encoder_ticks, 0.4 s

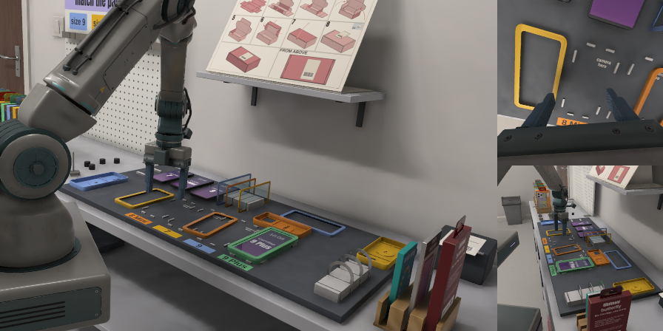R joints -10 36 38 115 -32 43 24, 397 289 824, -4 -4 -100, 70 -71 0, 80. Torso joints 454. Base. Camera 16 -801 1223, 48 84 -26, 88 -47 9
1929,2459,2482,3354,1683,2540,2322,80,454,0,0,2048

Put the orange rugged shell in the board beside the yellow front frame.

2090,2514,2533,3285,1570,2674,1890,80,454,0,0,2048
